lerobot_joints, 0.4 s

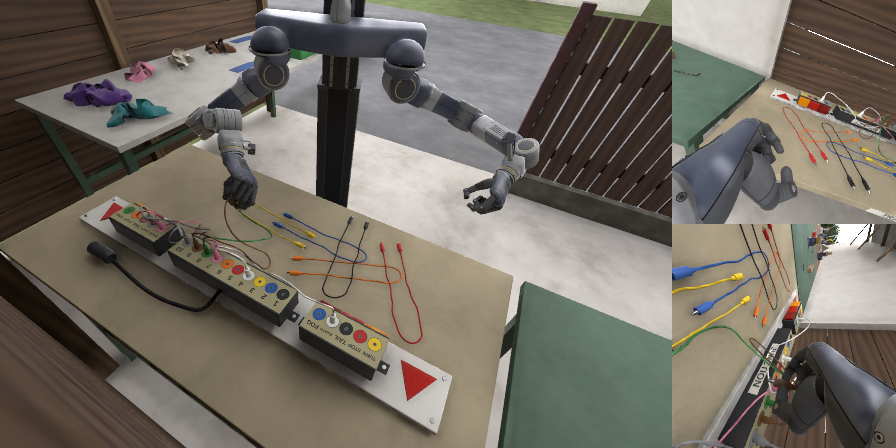R joints 66 56 -78 114 47 -59 -41, 533 -212 918, 63 -29 -72, 42 91 0, 2, tips 18 34 106, 19 57 108, 7 45 63, -10 43 56, -22 42 51. L joints 104 66 -82 79 126 -73 -10, 399 424 921, 8 -82 -57, -100 -9 0, 11, tips 17 -28 106, 17 -66 108, 7 -44 74, -10 -40 66, -21 -39 60. Torso joints 506. Base. Camera 1128 97 1482, -72 -4 -70, -11 99 6
{"right_j1.pos": 66.5, "right_j2.pos": 55.9, "right_j3.pos": -78.3, "right_j4.pos": 114.1, "right_j5.pos": 46.7, "right_j6.pos": -59.4, "right_j7.pos": -41.2, "right_grip.pos": 2, "right_thumb_x.pos": 18.3, "right_thumb_y.pos": 34.1, "right_thumb_z.pos": 106.4, "right_index_x.pos": 18.8, "right_index_y.pos": 56.8, "right_index_z.pos": 107.7, "right_middle_x.pos": 6.8, "right_middle_y.pos": 44.9, "right_middle_z.pos": 62.8, "right_ring_x.pos": -9.9, "right_ring_y.pos": 43.3, "right_ring_z.pos": 55.7, "right_little_x.pos": -21.6, "right_little_y.pos": 41.8, "right_little_z.pos": 50.8, "left_j1.pos": 104.2, "left_j2.pos": 66.4, "left_j3.pos": -81.9, "left_j4.pos": 79.4, "left_j5.pos": 125.7, "left_j6.pos": -73.0, "left_j7.pos": -10.2, "left_grip.pos": 12, "left_thumb_x.pos": 17.2, "left_thumb_y.pos": -28.4, "left_thumb_z.pos": 106.3, "left_index_x.pos": 17.4, "left_index_y.pos": -65.6, "left_index_z.pos": 107.8, "left_middle_x.pos": 6.6, "left_middle_y.pos": -43.7, "left_middle_z.pos": 73.7, "left_ring_x.pos": -9.8, "left_ring_y.pos": -40.3, "left_ring_z.pos": 66.3, "left_little_x.pos": -21.0, "left_little_y.pos": -38.9, "left_little_z.pos": 59.6, "t1.pos": 505.6, "forward.pos": 0.0, "left.pos": 0.0, "turn_left.pos": 0.0}

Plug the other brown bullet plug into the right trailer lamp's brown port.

{"right_j1.pos": 71.4, "right_j2.pos": 55.9, "right_j3.pos": -79.1, "right_j4.pos": 114.5, "right_j5.pos": 50.7, "right_j6.pos": -57.2, "right_j7.pos": -47.0, "right_grip.pos": 0, "right_thumb_x.pos": 18.4, "right_thumb_y.pos": 39.7, "right_thumb_z.pos": 103.6, "right_index_x.pos": 19.6, "right_index_y.pos": 51.5, "right_index_z.pos": 104.8, "right_middle_x.pos": 6.8, "right_middle_y.pos": 44.1, "right_middle_z.pos": 63.3, "right_ring_x.pos": -10.2, "right_ring_y.pos": 42.8, "right_ring_z.pos": 55.3, "right_little_x.pos": -21.2, "right_little_y.pos": 41.7, "right_little_z.pos": 50.7, "left_j1.pos": 104.2, "left_j2.pos": 66.4, "left_j3.pos": -81.9, "left_j4.pos": 79.5, "left_j5.pos": 125.7, "left_j6.pos": -73.0, "left_j7.pos": -10.2, "left_grip.pos": 12, "left_thumb_x.pos": 16.9, "left_thumb_y.pos": -28.5, "left_thumb_z.pos": 106.1, "left_index_x.pos": 16.9, "left_index_y.pos": -65.9, "left_index_z.pos": 107.6, "left_middle_x.pos": 6.6, "left_middle_y.pos": -44.0, "left_middle_z.pos": 73.5, "left_ring_x.pos": -9.9, "left_ring_y.pos": -40.5, "left_ring_z.pos": 66.3, "left_little_x.pos": -20.7, "left_little_y.pos": -38.8, "left_little_z.pos": 59.6, "t1.pos": 505.6, "forward.pos": 0.0, "left.pos": 0.0, "turn_left.pos": 0.0}
